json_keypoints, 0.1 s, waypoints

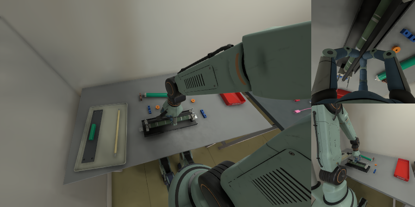R 283 52 69, 0 0 -100, 100 -1 0, 6, tips 0 -18 132, 5 4 133, -6 4 132. Base. Head -14 56. Camera 51 193 591, 54 -14 -83, -24 -97 0
{"arm": {"points": [283.4, 51.5, 189.3, 270.5, 52.1, 69.4, 296.0, 51.8, 69.3], "thumb": [0.0, -17.8, 132.1], "index": [5.4, 4.1, 132.7], "middle": [-6.4, 4.4, 132.3]}, "base": [0.0, 0.0, 0.000], "head": [-0.245, 0.978]}

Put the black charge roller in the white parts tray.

{"arm": {"points": [283.2, 51.9, 226.5, 273.1, 51.9, 106.5, 293.1, 51.9, 106.5], "thumb": [0.0, -10.9, 127.9], "index": [-3.1, -2.0, 125.2], "middle": [2.5, -1.7, 124.9]}, "base": [0.5, -0.1, 0.000], "head": [-0.241, 0.967]}
